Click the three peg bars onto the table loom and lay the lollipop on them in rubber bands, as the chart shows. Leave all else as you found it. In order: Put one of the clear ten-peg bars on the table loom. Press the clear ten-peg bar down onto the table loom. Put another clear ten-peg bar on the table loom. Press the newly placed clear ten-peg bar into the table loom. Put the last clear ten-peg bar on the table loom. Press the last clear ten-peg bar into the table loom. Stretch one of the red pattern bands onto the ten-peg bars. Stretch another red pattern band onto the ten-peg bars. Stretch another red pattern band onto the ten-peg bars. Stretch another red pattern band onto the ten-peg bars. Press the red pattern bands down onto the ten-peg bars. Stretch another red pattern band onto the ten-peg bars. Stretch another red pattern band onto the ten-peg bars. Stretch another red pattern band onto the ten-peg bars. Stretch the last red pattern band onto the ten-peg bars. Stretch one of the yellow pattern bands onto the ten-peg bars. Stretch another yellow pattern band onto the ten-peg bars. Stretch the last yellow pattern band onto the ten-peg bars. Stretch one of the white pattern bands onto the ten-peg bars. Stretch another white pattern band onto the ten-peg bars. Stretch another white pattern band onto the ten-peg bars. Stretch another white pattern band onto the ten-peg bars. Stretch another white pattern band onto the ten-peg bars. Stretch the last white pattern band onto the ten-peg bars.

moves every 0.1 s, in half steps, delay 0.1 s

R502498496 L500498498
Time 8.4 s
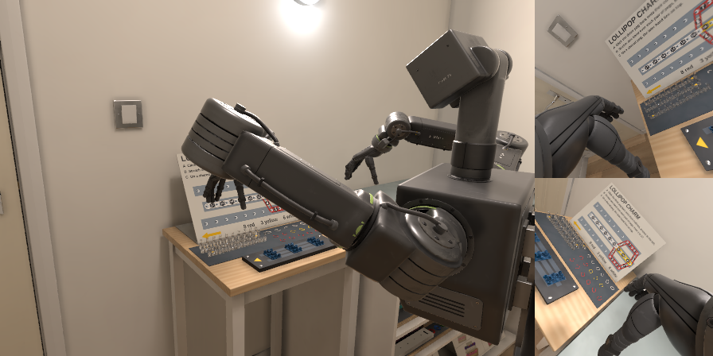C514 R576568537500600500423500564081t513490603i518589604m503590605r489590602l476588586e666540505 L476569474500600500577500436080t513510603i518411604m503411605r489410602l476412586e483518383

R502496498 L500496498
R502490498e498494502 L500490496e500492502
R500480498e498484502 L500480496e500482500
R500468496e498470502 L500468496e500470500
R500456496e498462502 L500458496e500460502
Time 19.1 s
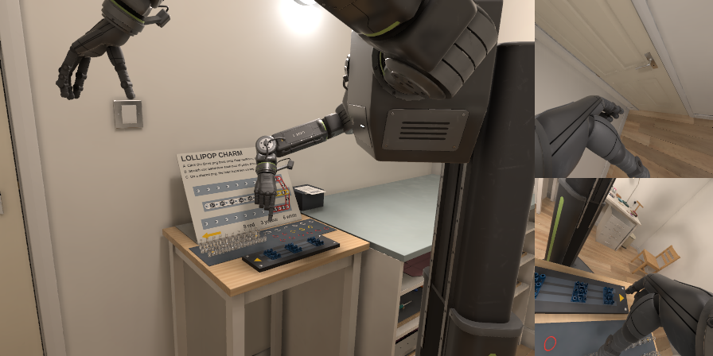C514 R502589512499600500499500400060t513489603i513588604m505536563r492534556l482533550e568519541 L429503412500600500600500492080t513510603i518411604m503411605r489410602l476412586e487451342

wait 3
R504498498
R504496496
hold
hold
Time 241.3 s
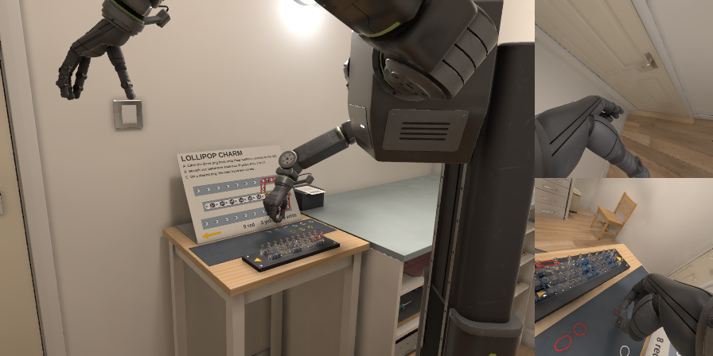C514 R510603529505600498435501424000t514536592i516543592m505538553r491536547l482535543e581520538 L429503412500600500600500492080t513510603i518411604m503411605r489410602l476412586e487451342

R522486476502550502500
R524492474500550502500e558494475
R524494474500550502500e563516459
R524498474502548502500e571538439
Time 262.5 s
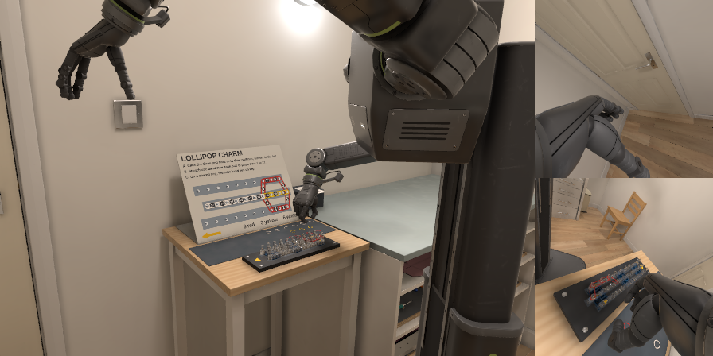C514 R533602528508600502442506419015t514519591i514557592m505536562r492533555l482533550e604531516 L429503412500600500600500492080t513510603i518411604m503411605r489410602l476412586e487451342

R469520544490462502500t500504500i500497500e413474577
R473530538494472502500i500499500e421484557
R478538530496480502500t500497499i501496499m500500499r500501499l500500499e429494541
R486538520t500498500i500499500m499500500r500501500e446500525
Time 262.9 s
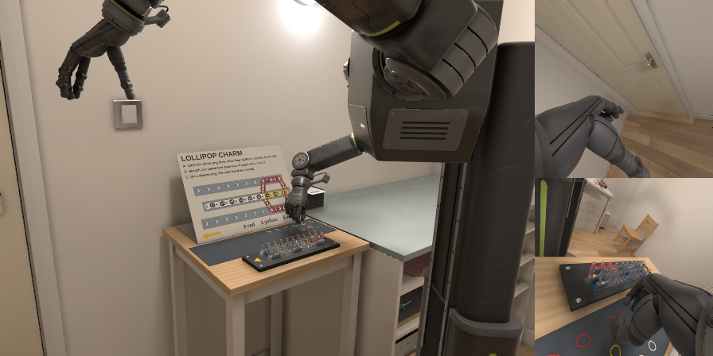C514 R528606535507600497461500408007t514525591i515553592m505536562r492533555l482533550e590526530 L429503412500600500600500492080t513510603i518411604m503411605r489410602l476412586e487451342

R492530512t501500500m500501500e462502515
R498516506502498500500t500503499i500498499m500500499e480502506
R500506502t500502500i500501500m500500501l500500501e490502504
Rt500501500i500499500
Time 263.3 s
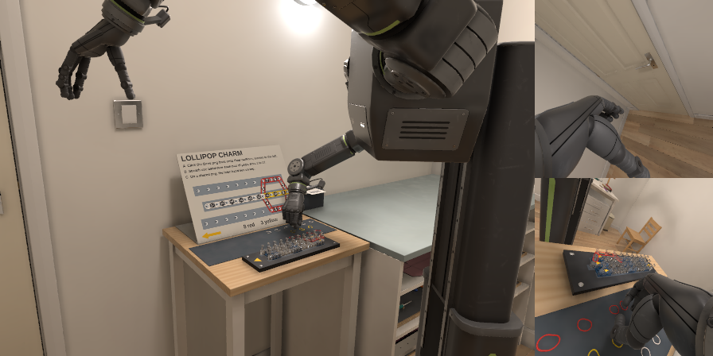C514 R526611538506600497464500407007t515525590i515551591m505537562r492534555l482533550e583526534 L429503412500600500600500492080t513510603i518411604m503411605r489410602l476412586e487451342

Rt500502501i500501501m500500501
hold
Ri500501500
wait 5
R502498496
hold
hold
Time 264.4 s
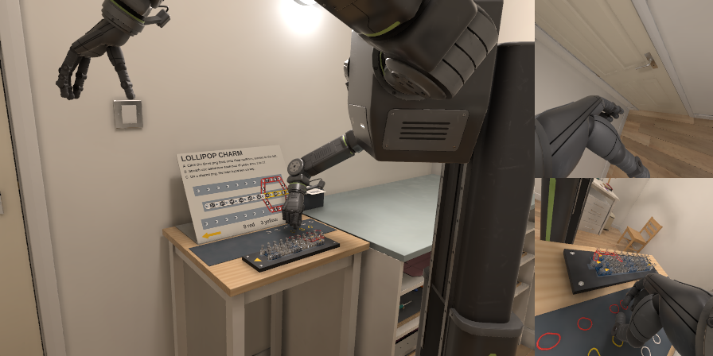C514 R526611538506600498464500407005t515527591i515553592m505536563r492534555l482533550e583526534 L429503412500600500600500492080t513510603i518411604m503411605r489410602l476412586e487451342

hold
R502498498500506500500t500502500i500497500
R502500496500512500500t500501499i500498499l501500499
R504502496500522500500t500504498i500496498m500500498r500500498l501500498
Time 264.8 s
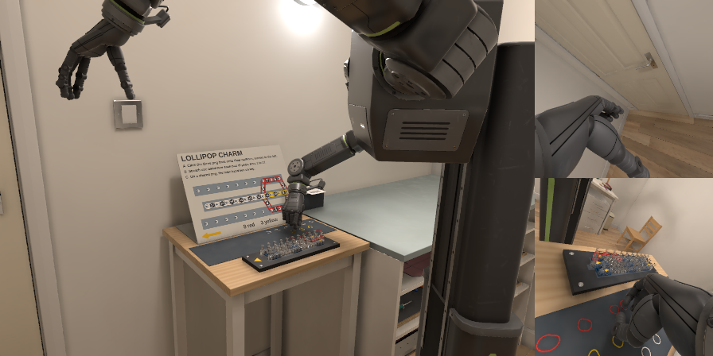C514 R526611538507600498463500407004t515528591i515551592m505536563r492534555l482533550e583526534 L429503412500600500600500492080t513510603i518411604m503411605r489410602l476412586e487451342

R506504494500530500500t500500499i500499500m500501500r500499500l501500500
R506506492500534500500t500501499i500498500m500500499l500501500
R506508492500534500500t500500501i500500501m500500501l500500501
R506512494500526500500t500500501i500499500
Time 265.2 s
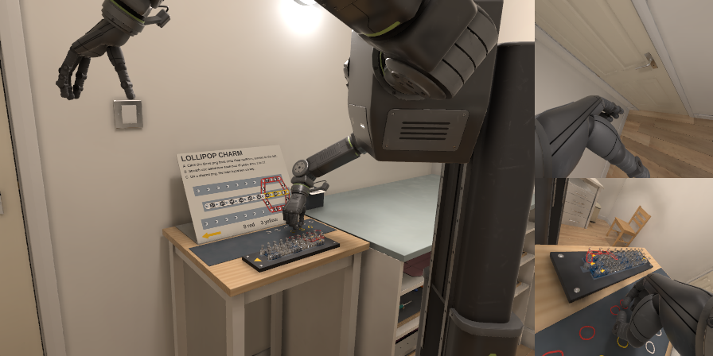C514 R526612537506600496448500415001t515529589i515549591m505537562r492533555l482533550e587527532 L429503412500600500600500492080t513510603i518411604m503411605r489410602l476412586e487451342

R504516496500520502500t501503499i501497499m500500499r500501498l500500499
R502520496t500501500i500499500m500500501r500501500l501500500
R500524496t500503499i500497499m500500499r500500499l500500499
R498520498t499499501i499501501m500500501r500500501l500500501
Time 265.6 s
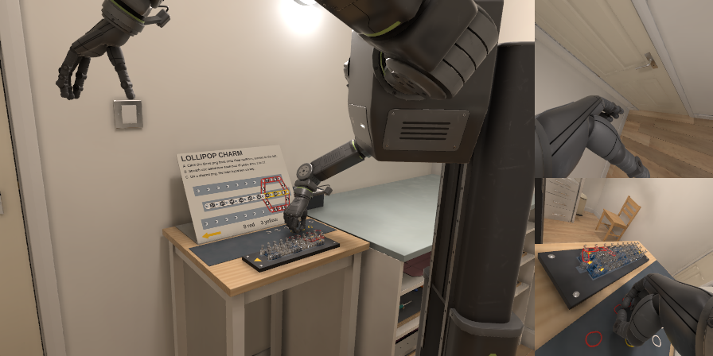C514 R527615536505600495439500421000t515531590i516548591m505536562r492534554l482533550e589529529 L429503412500600500600500492080t513510603i518411604m503411605r489410602l476412586e487451342

R494514500500502500500t500499501r500500501
R494506502500508500500
R494502502500516500500i500501500
R496500500502522500500
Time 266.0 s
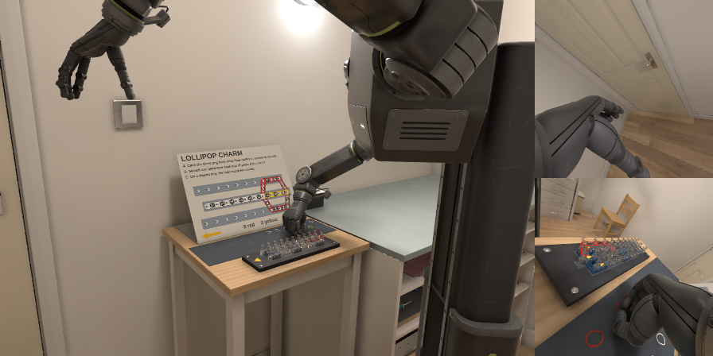C514 R526618536505600495437499422000t515530591i515549592m505536562r492534555l482533550e588531528 L429503412500600500600500492080t513510603i518411604m503411605r489410602l476412586e487451342

R498498500502524500500
R500498498502522500500
R500498500500522500500
R500498500500528500500e516496494
